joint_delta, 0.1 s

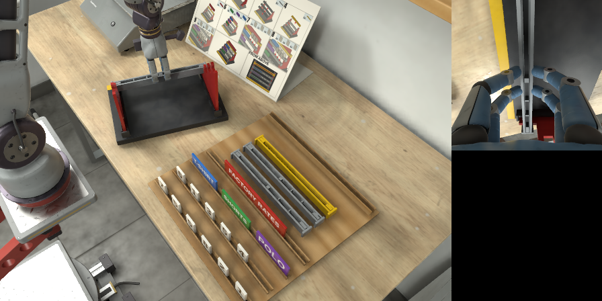R joints -12 19 122 -1 38 123, 718 90 81, 2 -1 -100, -34 -94 0, 13, tips 19 -15 146, 18 15 146, -18 14 145, -18 -15 145. Torso joints 413. Base. Camera 332 -745 900, 36 47 -80, 79 -61 0

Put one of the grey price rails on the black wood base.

R503508498512501487487t500522489i500467482m500467482r500532482 B500500500
